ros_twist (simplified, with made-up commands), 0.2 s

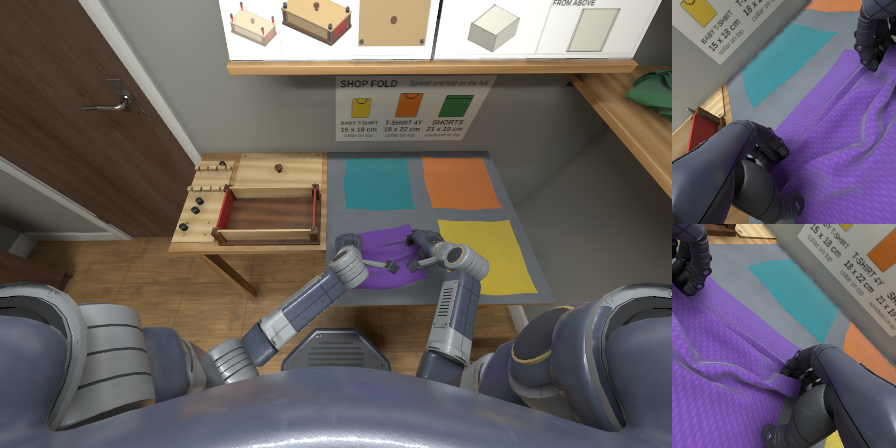R 397 -249 15, 0 0 -100, 98 19 0, 63, tips 15 9 125, 21 87 126, 4 89 125, -13 85 122, -27 86 109. L 387 -53 15, 0 0 -100, -100 9 0, 52, tips 15 -16 125, 21 -81 126, 4 -84 125, -12 -85 122, -28 -87 109. Base. Head 0 60. Camera 97 0 725, 50 0 -87, 0 -100 0

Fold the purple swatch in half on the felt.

right_twist: {linear: {x: 0.000, y: 0.000, z: 0.000}, angular: {x: 0.00, y: 0.00, z: 0.00}}
right_gripper: {position: 0.040}
right_thumb: {thumb_x: 0.004, thumb_y: 0.109, thumb_z: -0.010}
right_index: {index_x: 0.000, index_y: -0.068, index_z: 0.000}
right_middle: {middle_x: 0.000, middle_y: -0.043, middle_z: 0.000}
right_ring: {ring_x: 0.000, ring_y: -0.017, ring_z: 0.000}
right_little: {little_x: 0.000, little_y: -0.015, little_z: 0.001}
left_twist: {linear: {x: 0.000, y: 0.000, z: 0.000}, angular: {x: 0.00, y: 0.00, z: 0.00}}
left_gripper: {position: 0.013}
left_thumb: {thumb_x: 0.000, thumb_y: -0.029, thumb_z: -0.014}
left_index: {index_x: 0.000, index_y: 0.038, index_z: -0.010}
left_middle: {middle_x: 0.000, middle_y: 0.039, middle_z: -0.006}
left_ring: {ring_x: 0.000, ring_y: 0.043, ring_z: 0.000}
left_little: {little_x: 0.001, little_y: 0.041, little_z: 0.001}
cmd_vel: {linear: {x: 0.000, y: 0.000}, angular: {z: 0.00}}
head: {pan: 0.00, tilt: 0.00}
